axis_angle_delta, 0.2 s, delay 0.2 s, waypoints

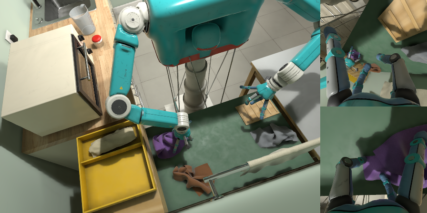R 341 -194 764, 0 -1 -100, -70 -71 0, 46, tips 0 -30 123, 96 0 109, 0 29 122, -96 0 109. L 319 159 905, 2 -57 -82, -8 82 -57, 22, tips 0 18 123, 92 0 112, 0 -17 123, -90 0 114. Base. Camera 670 -264 1773, -48 0 -88, 25 96 -14

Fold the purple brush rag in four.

right position: 0.0 0.0 -0.4; rotation: 0.77 -0.63 -0.10 0.5; gripper: 3.9; thumb: 0.0 1.0 0.0; index: 0.0 0.0 0.0; middle: 0.0 0.4 0.1; ring: -0.1 0.0 0.0
left position: 0.0 0.0 0.1; thumb: 0.0 0.1 0.0; index: 0.4 0.0 -0.4; middle: 0.0 0.0 0.0; ring: -0.3 0.0 -0.3
base: 0.0 0.0 0.0
